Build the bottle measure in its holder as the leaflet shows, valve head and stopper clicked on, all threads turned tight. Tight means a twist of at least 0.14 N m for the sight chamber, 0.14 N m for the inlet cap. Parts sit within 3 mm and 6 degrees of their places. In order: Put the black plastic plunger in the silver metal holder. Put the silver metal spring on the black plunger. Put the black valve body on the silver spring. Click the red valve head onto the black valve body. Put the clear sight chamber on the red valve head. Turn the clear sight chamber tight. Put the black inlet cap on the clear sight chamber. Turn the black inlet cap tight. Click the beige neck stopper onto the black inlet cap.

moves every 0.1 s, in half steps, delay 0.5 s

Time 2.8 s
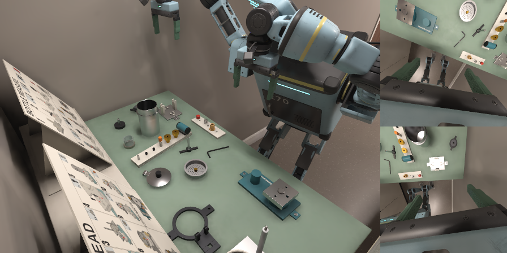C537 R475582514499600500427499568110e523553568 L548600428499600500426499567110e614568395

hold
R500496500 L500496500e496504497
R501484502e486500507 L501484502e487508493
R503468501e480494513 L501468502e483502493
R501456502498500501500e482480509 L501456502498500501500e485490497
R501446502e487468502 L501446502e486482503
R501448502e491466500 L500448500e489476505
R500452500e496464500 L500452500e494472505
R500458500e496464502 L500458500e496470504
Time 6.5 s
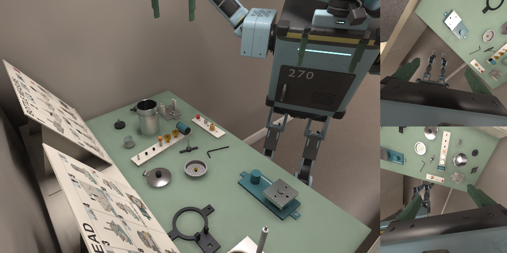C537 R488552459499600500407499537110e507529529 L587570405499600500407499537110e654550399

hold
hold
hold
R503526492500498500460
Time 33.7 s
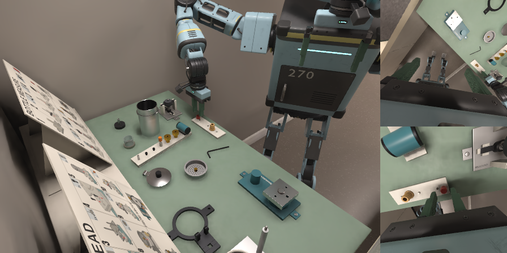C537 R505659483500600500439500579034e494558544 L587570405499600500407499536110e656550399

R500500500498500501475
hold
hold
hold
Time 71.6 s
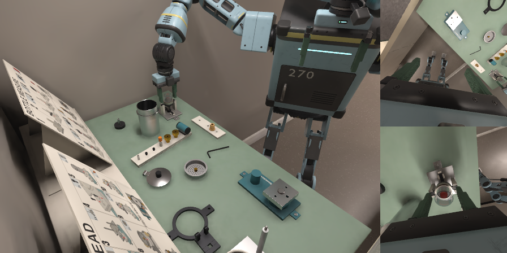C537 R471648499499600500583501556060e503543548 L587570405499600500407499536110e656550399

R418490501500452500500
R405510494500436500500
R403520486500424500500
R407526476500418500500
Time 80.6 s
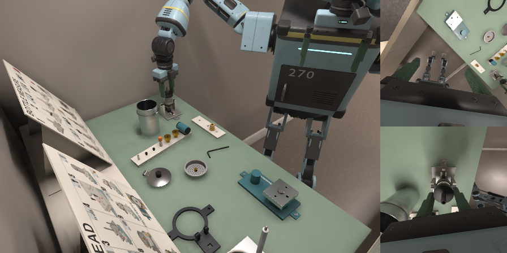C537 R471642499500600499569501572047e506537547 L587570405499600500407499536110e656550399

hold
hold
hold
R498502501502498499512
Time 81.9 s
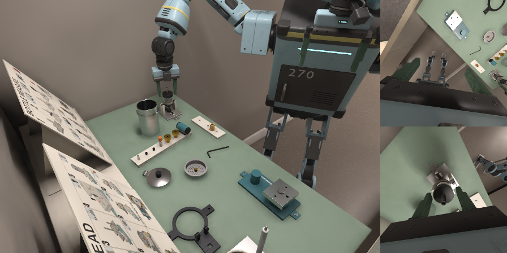C537 R471642499500600499594501533059e507533541 L587570405499600500407499536110e656550399

R502500499500394500500
R500500500500394500500
R500500500500394500500
R500500500500396500500
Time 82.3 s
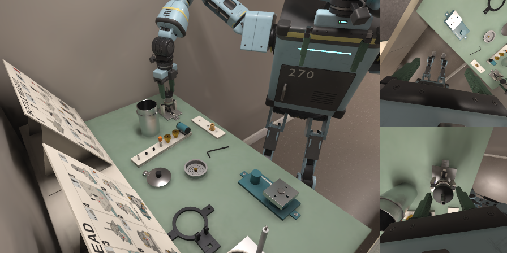C537 R471642499500600499544501590059e506539549 L587570405499600500407499536110e656550399

R500500500500394500500
R499500498500396500500
R499500498500396500500
R500502500500396500500
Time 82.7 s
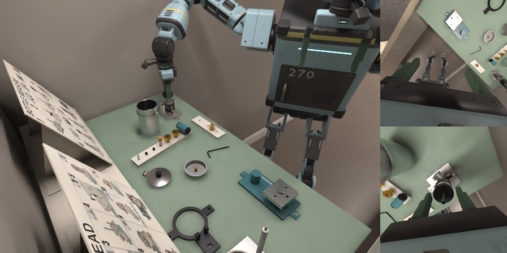C537 R471642499500600499466501594059e505545555 L587570405499600500407499536110e656550399

R500500500501394502500
R500500500500394500500
R500500500500396500500
R500500500500396500500
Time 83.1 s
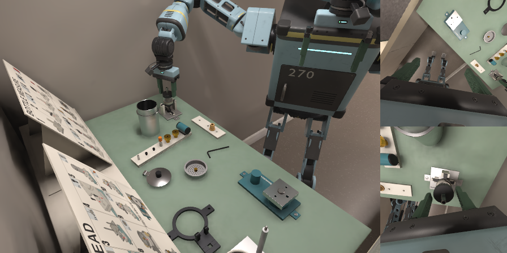C537 R471642499500600499409500542059e505550558 L587570405499600500407499536110e656550399

R500500500500396500500
R500500500500394500500
R500500500500396500500
R500500500500398500500
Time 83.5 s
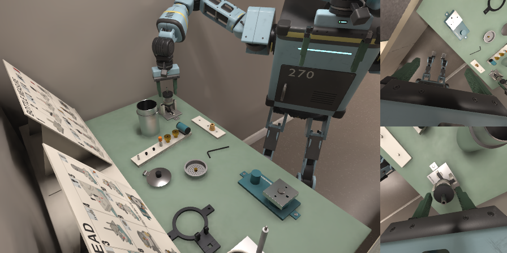C537 R471642499500600499407499464059e504553560 L587570405499600500407499536110e656550399

R500500500500418500500
R500500500500442500500
R500500500500470500500
R500500500500490500500
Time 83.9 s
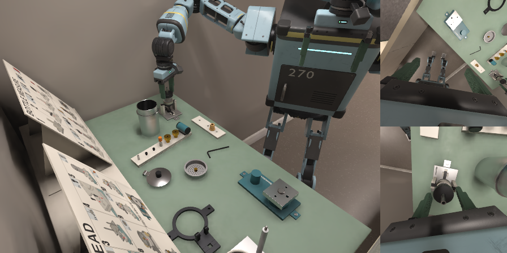C537 R471642499500600499460499408059e504556562 L587570405499600500407499536110e656550399

hold
hold
R500500500500504500479
R500500500500512500500
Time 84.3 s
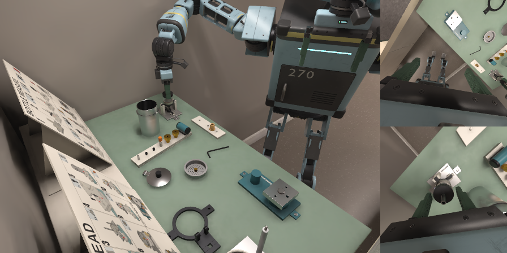C537 R471642499499600500521500402059e504557562 L587570405499600500407499536110e656550399

R500500500500536500500
R500500500500564500500
R500500500500586500500
R500500500500600500500
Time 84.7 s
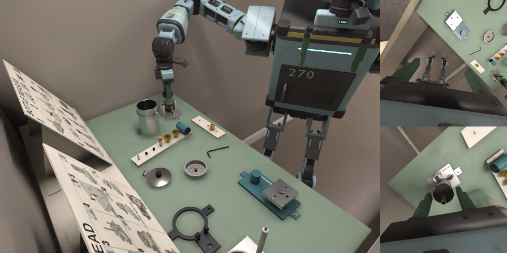C537 R471642499499600500526500403059e504557562 L587570405499600500407499536110e656550399

R500500500500604500500e500494496
R500500500500606500500
R500500500500606500500
R500500500500604500500
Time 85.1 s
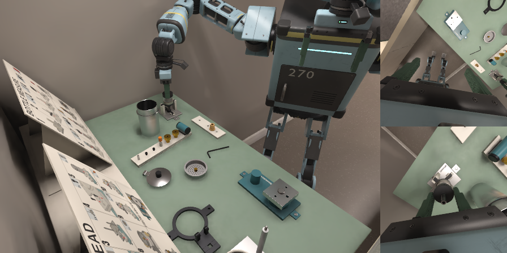C537 R471642499499600500499500400047e504556562 L587570405499600500407499536110e656550399

R500500500500604500500
R500500500500606500500
R501500502500606500500
R501500502500604500500
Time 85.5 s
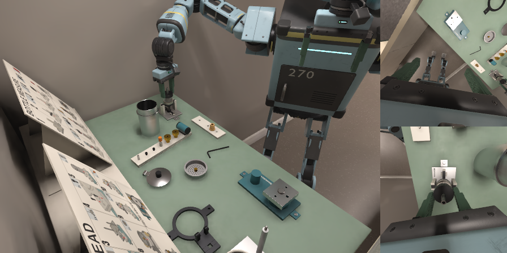C537 R471642499499600499429499429047e504554561 L587570405499600500407499536110e656550399

R500502500500604500500
R500502500500606500500
R500500500500606500500
R500500500500604500500
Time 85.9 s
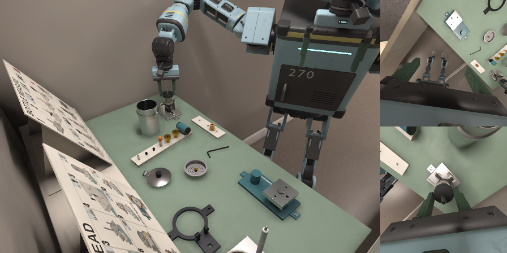C537 R471642499499600499400499501047e504551559 L587570405499600500407499536110e656550399

R500500500500606500500
R501500502500606500500
R501500502500604500500
R500500500500604500500
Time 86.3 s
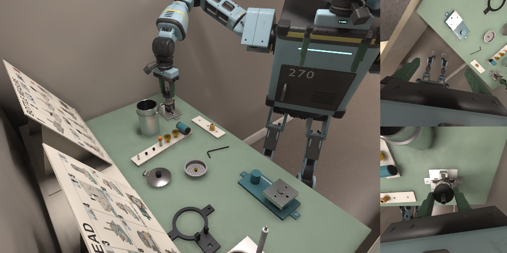C537 R471642499499600499431500573047e505547556 L587570405499600500407499536110e656550399

R500500500500604500500
R500500500500604500500e505472466
R501500502500604500500
R499500503500606500500
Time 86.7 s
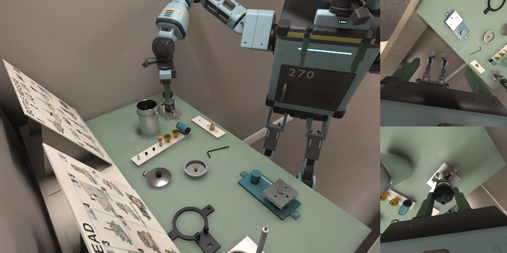C537 R471642499499600499504501600047e505542552 L587570405499600500407499536110e656550399

R499500503500604500500
R498500501500600500500e507472452
R500500500500582500500
R500500500502558499500
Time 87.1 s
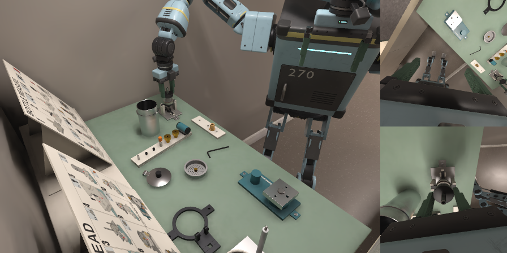C537 R471642499499600499574501567047e506537546 L587570405499600500407499536110e656550399

R500500500502530499500
hold
hold
R499500503501496502512
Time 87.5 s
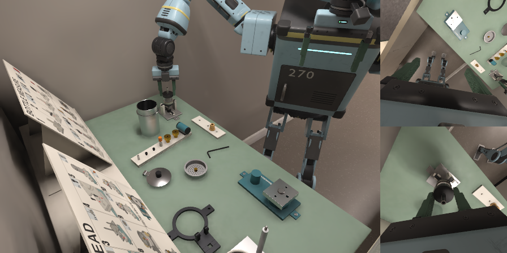C537 R471642499500600499600500495047e508531537 L587570405499600500407499536110e656550399

R499500503500488500500
R500500500500464500500
R499500498500436500500
R500500500500416500500
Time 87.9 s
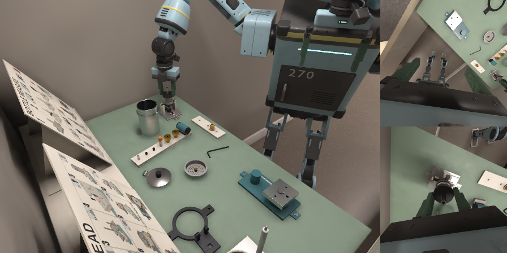C537 R472642499500600499595500468047e508529533 L587570405499600500407499536110e656550399

R500500500500404500500
R502500499500398500500
R502502499500396500500
R500502500500398500500
